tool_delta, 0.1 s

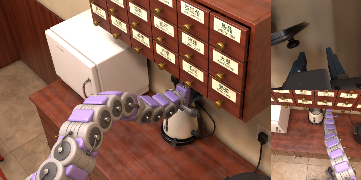R 150 1172 1325, 73 23 65, 17 -97 15, 46. Base. Camera 1498, -6 66 75, 100 9 0

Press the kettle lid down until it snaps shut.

R508499501500501500500 B500500500
